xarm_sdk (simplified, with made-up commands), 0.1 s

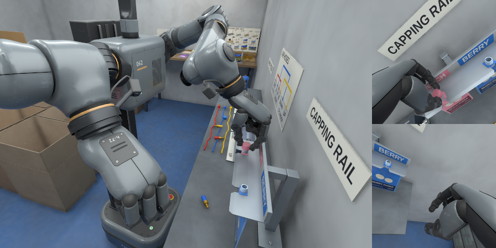R 434 -495 1091, -1 -1 -100, 95 -31 -1, 13, tips 17 26 123, 25 67 125, 6 44 75, -13 40 67. L 556 -213 1071, 0 1 -100, -99 -13 0, 5, tips 15 -31 124, 25 -61 125, 6 -45 63, -14 -43 57. Base. Camera 564 -643 1358, -33 79 -51, 91 41 3
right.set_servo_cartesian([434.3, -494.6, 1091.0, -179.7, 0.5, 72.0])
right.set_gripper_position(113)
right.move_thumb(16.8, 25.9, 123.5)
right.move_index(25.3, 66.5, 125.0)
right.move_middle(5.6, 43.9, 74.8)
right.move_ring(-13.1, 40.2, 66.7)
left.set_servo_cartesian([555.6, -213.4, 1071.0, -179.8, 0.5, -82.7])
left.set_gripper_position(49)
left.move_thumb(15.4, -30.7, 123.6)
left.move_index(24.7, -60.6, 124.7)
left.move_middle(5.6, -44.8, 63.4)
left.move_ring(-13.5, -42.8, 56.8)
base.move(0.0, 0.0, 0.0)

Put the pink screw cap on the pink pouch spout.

right.set_servo_cartesian([434.3, -494.2, 1091.1, -179.7, 0.5, 72.0])
right.set_gripper_position(115)
right.move_thumb(17.1, 25.7, 123.4)
right.move_index(25.6, 67.2, 125.1)
right.move_middle(5.6, 44.1, 74.3)
right.move_ring(-13.2, 40.3, 66.2)
left.set_servo_cartesian([555.8, -213.7, 1066.8, -179.8, 0.5, -82.7])
left.set_gripper_position(0)
left.move_thumb(18.7, -43.4, 120.3)
left.move_index(23.8, -48.7, 120.2)
left.move_middle(5.6, -44.9, 63.4)
left.move_ring(-13.5, -42.9, 56.8)
